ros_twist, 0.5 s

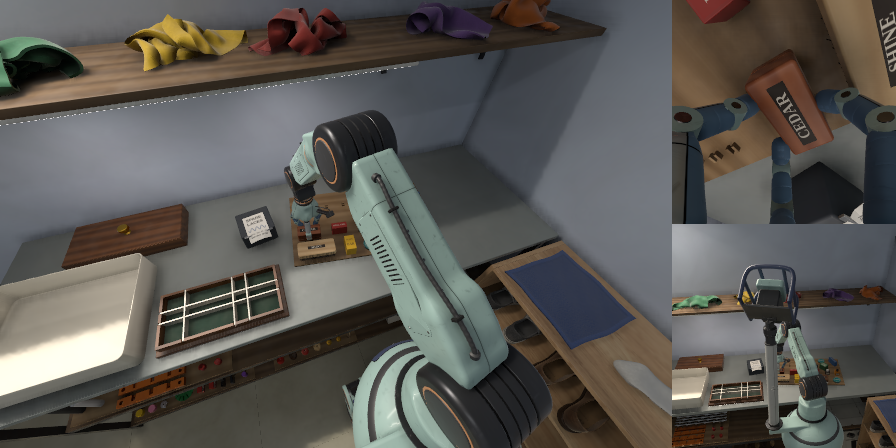R 573 117 48, 1 0 -100, -36 93 0, 49, tips 0 -32 145, 33 19 146, -26 11 145. Base. Head -19 53. Camera 39 186 765, 57 -19 -80, -32 -95 0

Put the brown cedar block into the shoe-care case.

twist: {linear: {x: -0.009, y: 0.014, z: 0.104}, angular: {x: 0.00, y: 0.00, z: 0.02}}
gripper: {position: 0.030}
thumb: {thumb_x: 0.000, thumb_y: 0.004, thumb_z: 0.002}
index: {index_x: -0.003, index_y: -0.003, index_z: -0.002}
middle: {middle_x: 0.003, middle_y: 0.005, middle_z: 0.002}
cmd_vel: {linear: {x: 0.000, y: 0.000}, angular: {z: 0.000}}
head: {pan: 0.00, tilt: 0.00}
